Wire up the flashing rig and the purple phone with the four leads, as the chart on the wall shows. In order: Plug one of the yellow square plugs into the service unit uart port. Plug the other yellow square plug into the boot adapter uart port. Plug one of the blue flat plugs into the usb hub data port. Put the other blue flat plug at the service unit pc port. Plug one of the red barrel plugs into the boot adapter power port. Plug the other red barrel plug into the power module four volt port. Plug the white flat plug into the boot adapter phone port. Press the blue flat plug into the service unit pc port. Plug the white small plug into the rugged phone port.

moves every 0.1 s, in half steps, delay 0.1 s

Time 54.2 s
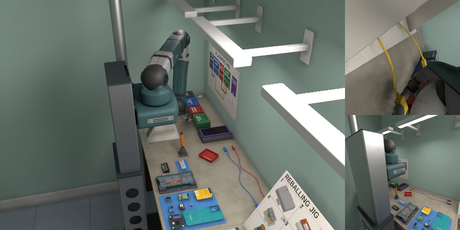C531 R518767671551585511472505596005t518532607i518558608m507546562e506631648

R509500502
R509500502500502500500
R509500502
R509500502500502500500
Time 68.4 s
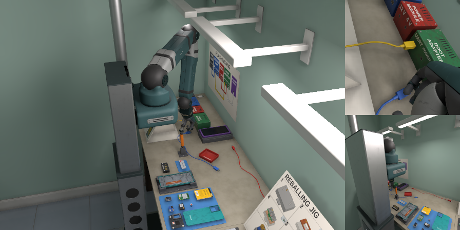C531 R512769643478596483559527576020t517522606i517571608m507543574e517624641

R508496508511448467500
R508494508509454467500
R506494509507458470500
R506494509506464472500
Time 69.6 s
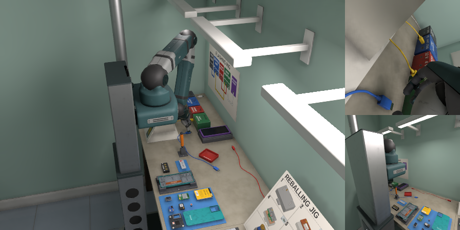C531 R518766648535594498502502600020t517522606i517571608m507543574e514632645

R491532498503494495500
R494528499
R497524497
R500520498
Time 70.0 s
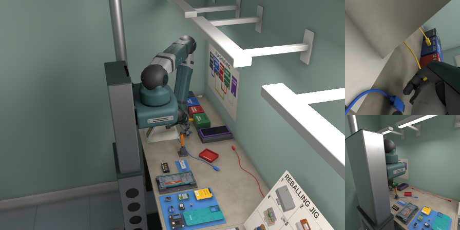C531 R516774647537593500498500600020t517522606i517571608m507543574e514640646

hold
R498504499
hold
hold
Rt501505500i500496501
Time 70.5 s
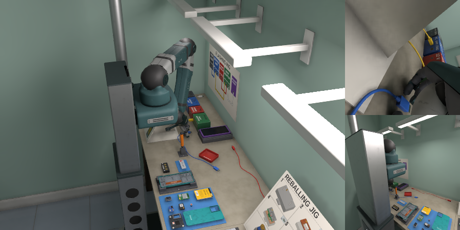C531 R516774647537593501498500600020t516522606i517571607m507543574e514641646

hold
hold
Ri500496501
Rt500502500i500496501
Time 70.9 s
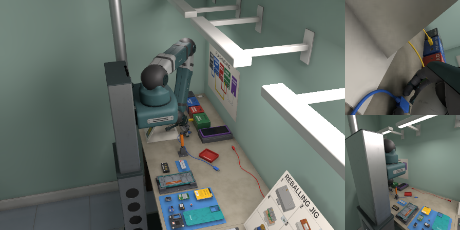C531 R516774648537593501498499600013t517527606i517567607m507543574e514641646

Ri500496501
Rt500502500i500496501
Rt501503500i501496501
Ri501496500
Rt500503500i500496501
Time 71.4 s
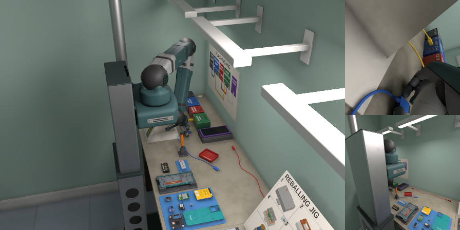C531 R516774648537593501498499600008t518531606i518563607m507543574e514641646

Rt500503500i500496501
Rt500498500i500500501
Rt501506497i501493497m500500498
Rt502515492i503486492m500500497
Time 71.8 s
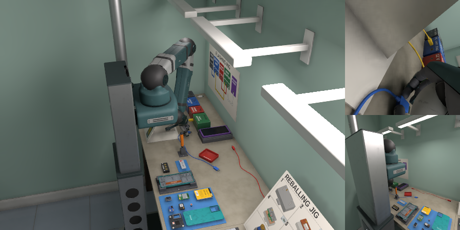C531 R516774648537593501498500600007t517531606i518562607m507543574e514641646

Rt503521488i504481488m500500497
Rt502519489i504482489m500500497
R500506498t502521488i504480488m500500497
Rm500500497
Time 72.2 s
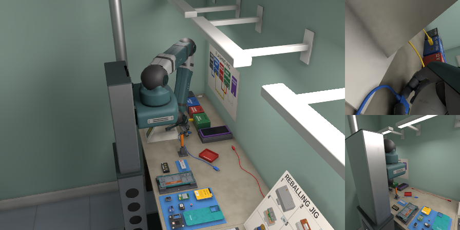C531 R516774647537593501498500600004t519534605i518561607m507544570e514641646

R501502498m500500497
R504482501502502500500m500500497
R508454508507506503500
R518430525520518508500t501517490i504482489m500500497
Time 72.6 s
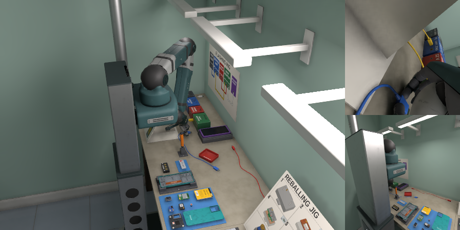C531 R516770648537593502500497600004t519534606i518560608m507544566e514637646

R530418542536530512500t500513493i503486492m500500497
R538414557545534516500t499510495i502489494
R537418569544528514500t499512493i502487492m500501498
R523440587528508504500t500514492i502485491
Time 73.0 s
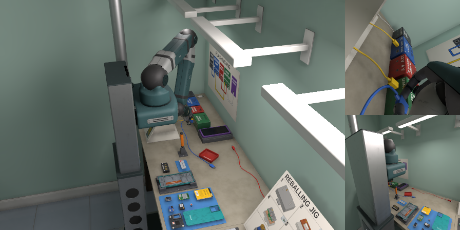C531 R522754659530593520522473594004t519534606i518560608m507544563e515625642

R502468606506484490500t501517490i504483489m500501499
R482496617485466479500t501516490i504484489
R470514618472454470500t500512493i502487492
R465520615470452468500t500514492i503485491
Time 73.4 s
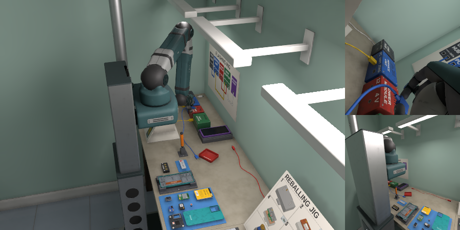C531 R522749682535590524504473596004t518534606i518560608m507545562e506619645

R463520613473456473500t501516491i504483489
R461520606477466483500t501518489i502481487
R459516598484476492500t502520487i502480485
R459512590490488502500
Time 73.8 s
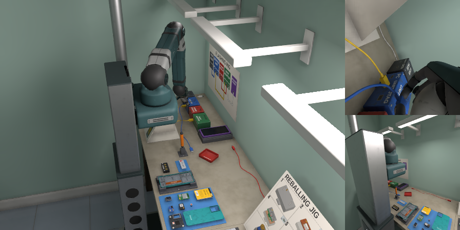C531 R515754709545587518470495595004t517534606i519560608m507545562e497623648

R460512583495498512500
R463510577495504515500
R467510567497506515500
R471514560499506513500
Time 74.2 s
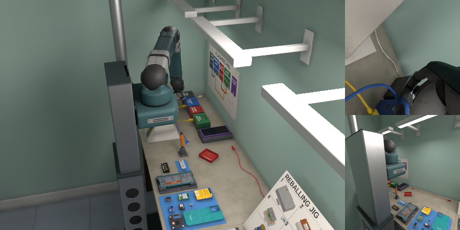C531 R508756724538591514471497596004t517534606i519560608m507545562e492630651

R475518551498504511500
R482526537497502507500
R491534523499502504500
R495534512
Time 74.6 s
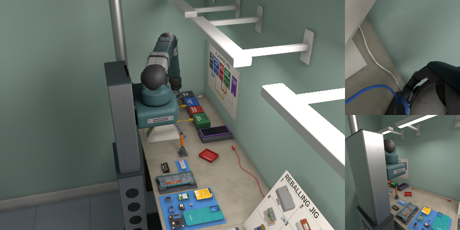C531 R504762734532594511475497597004t517534606i519560608m507545562e490639653

R497528505t502519489i503481486
R499516502t502517491i502483488
Rt502513493i502486491m500501499
Rt501508496i501490494
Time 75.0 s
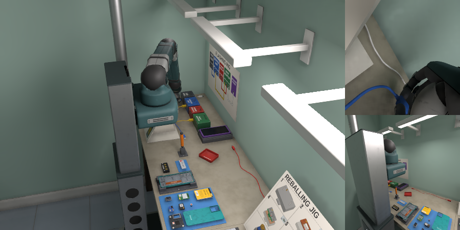C531 R503767735532594512475497597004t518534606i520560608m507545562e490644653

hold
Rm500500501
R502500500502500500500
R502500500504502501500
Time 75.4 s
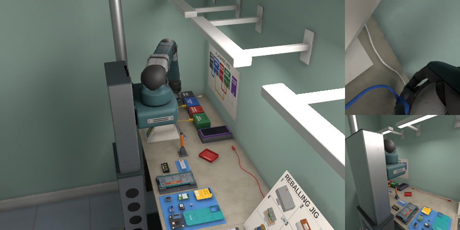C531 R504766735532594512475496597005t518533606i519560608m507546562e490644653

R503500497506502501500
R506500499506502501500
R509500502
R509500502500502500500
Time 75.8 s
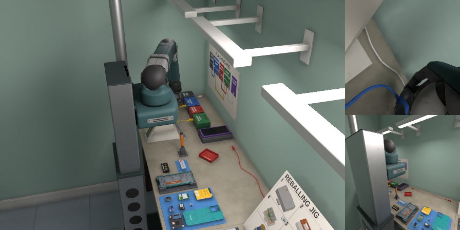C531 R505767735532594515477492597005t518533606i519560608m507546562e491644653

R509500502
R509500502t501510495i502489493
R511500502500502500500t501512494i502487492
R513500503t501514493i503485490
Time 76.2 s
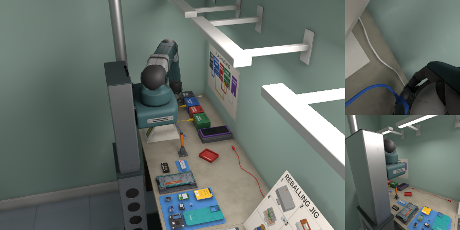C531 R506767736532594515477493597005t519533606i519560608m507546562e491644653

R513502503t500517492i503483489
R513502501500502500500t500519490i504482488
R515502501t500521488i505480486
hold
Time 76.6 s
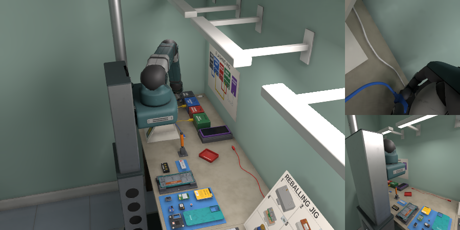C531 R507767736532594514478493597005t520533606i519560607m507546562e492645653

hold
R508500500
hold
Rt499516492i503484490
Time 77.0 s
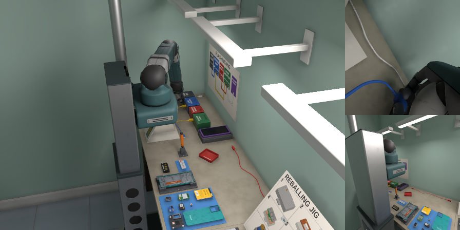C531 R507767736532594514478493597005t520533606i518560607m507546562e492645653

Rt499506497i501494497
Rt500499500i499501500
R502500501t500496501i499503500
Rt500494502i499504500
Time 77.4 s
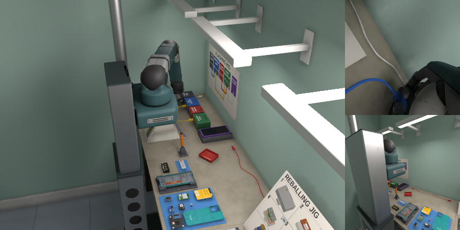C531 R508767736532594514478493597007t520532606i518562608m506546562e493645653

R502500500t500496501
Rt500498499
R500500502t500500499
R498500500
R487500499500500502500
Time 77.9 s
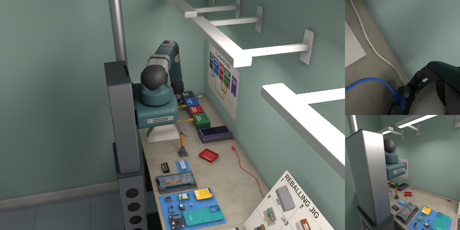C531 R508767736532594514478493597012t520529606i518565608m507546563e492645653

R478500495500498502500
R474502494500496500500t499500500m500499502
R474504494500496500500t498500500m500499505
R483504496m500499506
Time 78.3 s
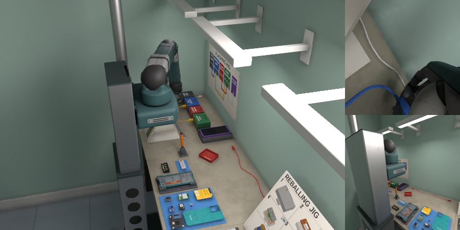C531 R504767735532594515476492597011t520529606i518565608m507545564e490645653

Rt498499500m500500506
Rm500500506
Rm500499505
Rt500505500i501495500m500499504
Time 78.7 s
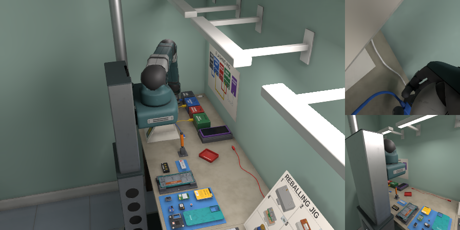C531 R502768735531594515475492597011t518528606i518565608m507544572e490645653

Rt500505500
Ri501495500
Ri500495500
Rt500502500i500495500
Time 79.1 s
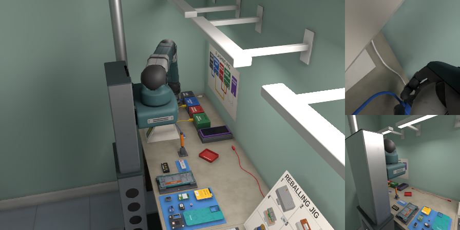C531 R502768735531594515475492597003t518533606i519559608m507543574e490645653

Ri500495500
Rt500503500i501495500
R504498501t500503500i501495500
R506500501t500503500
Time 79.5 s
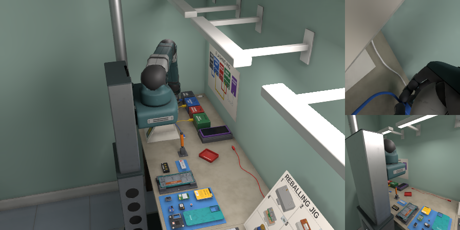C531 R502768735531594515475492597000t518535607i519554608m507543574e490645653

R509500502t500499499i500499499
R511500502t500504497i501496497m500500499
R511498504500502500500i501495497m500500498
R513498503t500505498i501494498m500500497
